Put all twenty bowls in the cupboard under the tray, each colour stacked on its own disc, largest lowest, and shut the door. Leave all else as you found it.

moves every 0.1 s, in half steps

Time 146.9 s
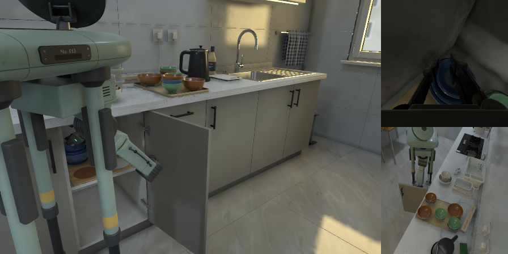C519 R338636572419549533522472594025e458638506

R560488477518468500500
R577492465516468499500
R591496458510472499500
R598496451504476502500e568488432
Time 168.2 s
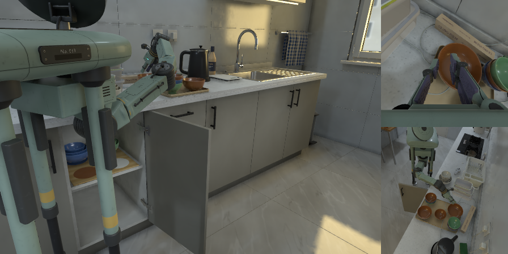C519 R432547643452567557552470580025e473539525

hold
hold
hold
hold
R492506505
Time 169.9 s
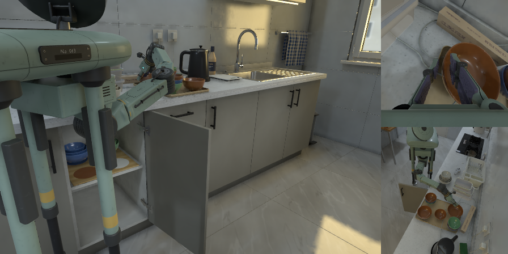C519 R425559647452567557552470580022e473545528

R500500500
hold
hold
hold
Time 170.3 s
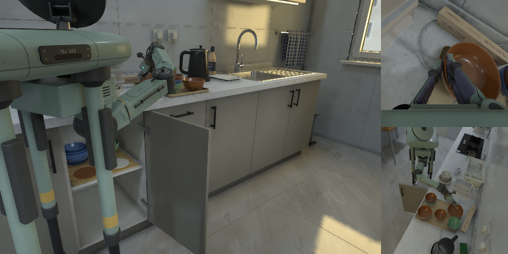C519 R425559647452567557552470580009e473545528

hold
hold
hold
R500496502
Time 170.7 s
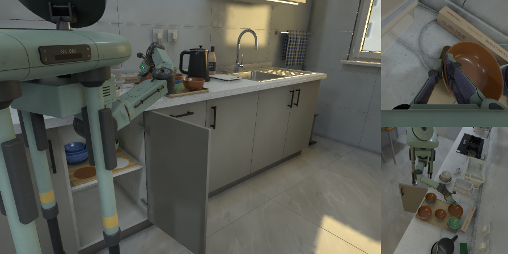C519 R425560647452567556553470580008e473545528

R500488500
R500476500
R500470500
R500476500
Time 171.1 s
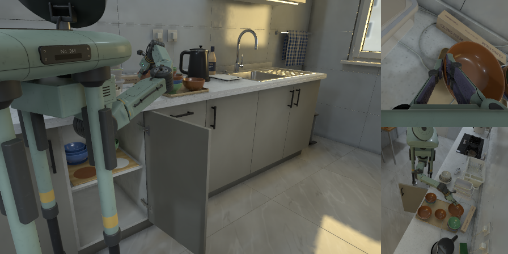C519 R425555647452567556552470580007e471543528

hold
hold
hold
R501482490
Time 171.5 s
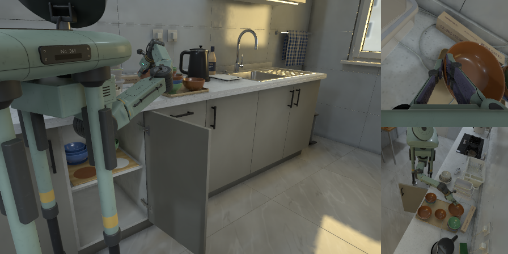C519 R425555647452567556552470580007e471543528

R502466480504498500500
R506454457504492502500
R508454435502486504500
R512458413500484504500
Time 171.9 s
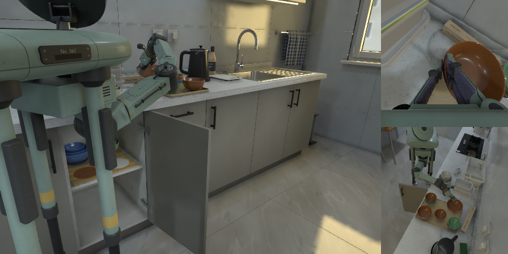C519 R427546636447565554548470583007e477540523

R513464400500482502500
R515474394500482502500e561492435
R517482394498484502500
R519486390498484500500
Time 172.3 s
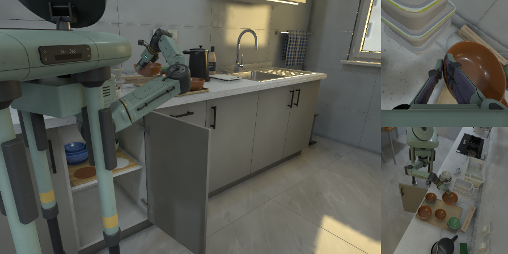C519 R430541617441565548540471587007e490539508

R519488390498484498500
R521492390498484498500
R523496390498484500500
R525498391498484500500
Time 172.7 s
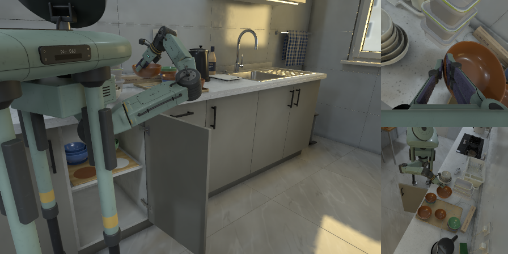C519 R435540590436566540529473592007e500541493

R525500391498484500500
R525504393498484500500
R527508393498484500500
R531512393498486500500
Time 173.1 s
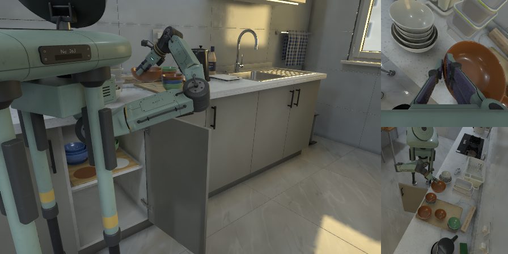C519 R441541567432567532519474595007e508548478

R531516395498486500500e523538424
R531520397498486500500e520542424
R531524397498486500500e516548426
R533528399498488502500e510548429
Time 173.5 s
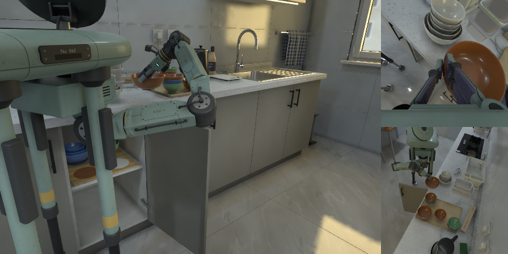C519 R447546545430567524511476597007e512556462

R535532399498488502500e506554427
R532534403498488502500e502560430
R532540403500488502500e498564430
R530546405500488504500e490566429
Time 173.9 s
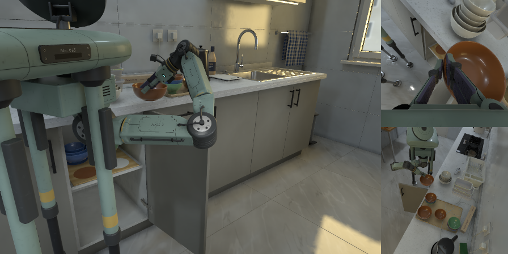C519 R454554524427566518504477597007e512569446

R524552410499488506500e486574431
R517560418501490506500e480584435
R508568431501492508500e473588444
R495578444503492510500e466594451
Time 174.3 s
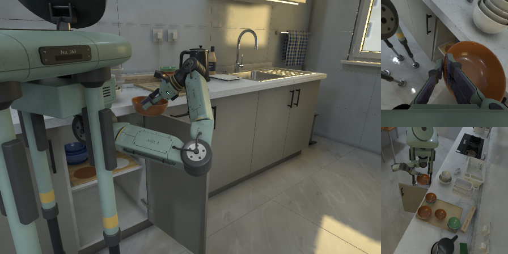C519 R457568508422561513499478597007e508586432

R482590457503492512500e458604459
R472592472503494514500e451610472
R464592481505494514500e442610479
R459598488505492514500e439594473
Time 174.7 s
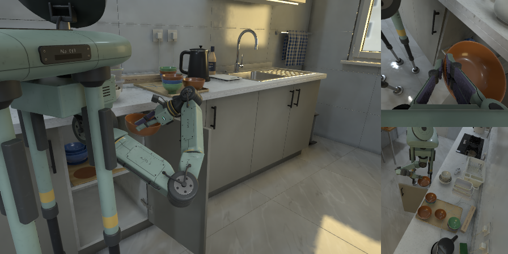C519 R450590502415552511497475597007e497610425

R455594494505492514500e443564465
R452588498505492512500e455538462
R446590503505490510500e456542478
R443586509505488508500e458552502
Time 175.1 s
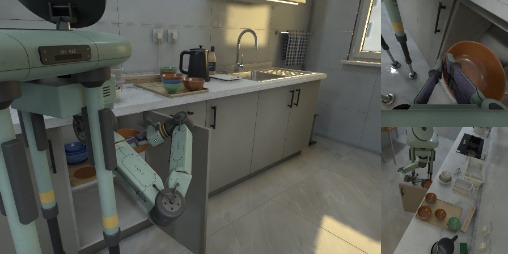C519 R440607502411544506493473596007e486622418

R437582515503486508500e475536508
R432576524500486504500e500512518
R430570530500484500500e509512535
R427562534500484496500e509522559
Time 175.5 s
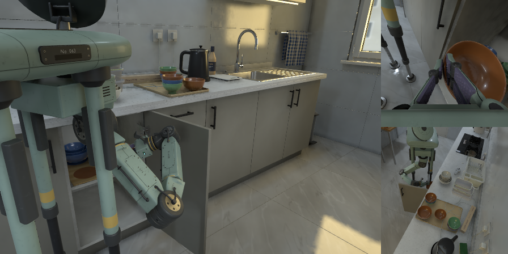C519 R423627507409541494481473594007e484628423

R421556541499484494500
R419550543501484490500
R418544545503484488500
R412538550503486486500e502522610
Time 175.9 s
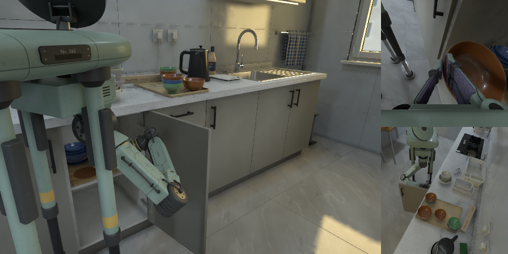C519 R405638517414548481467476591007e487633443

R414532550505490484500e494518611
R412528550506492481500e490512611
R414526548508496479500e486506612
R421524541510498481500e480504596
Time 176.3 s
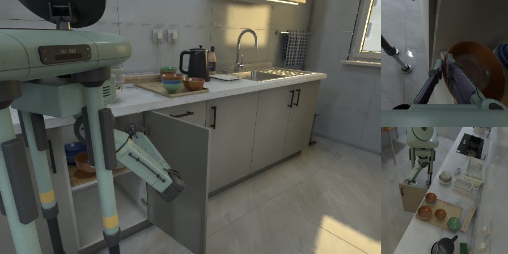C519 R386645526424561478458479588007e484636468

R429522536511500485500
R444522529509502489500
R462524519509502493500
R479526512
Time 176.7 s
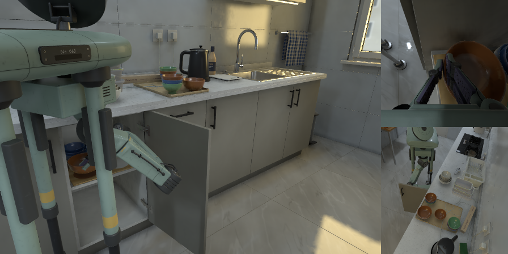C519 R375651531429568481456478587007e480636482

R491524507504502500500
R498512504
R500502502
R502498502
hold
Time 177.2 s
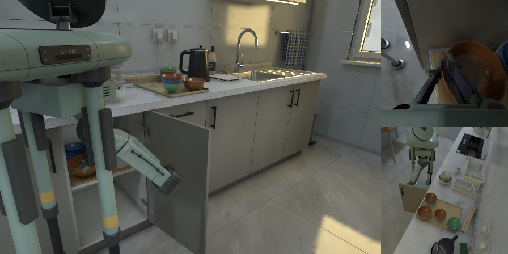C519 R375653531429569482456478587007e479637481

hold
hold
R500500500500500500518
hold
hold
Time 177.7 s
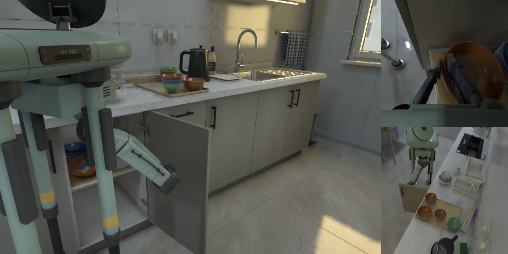C519 R375653532429569482456478587015e479637482

hold
hold
hold
R500490500498500502500
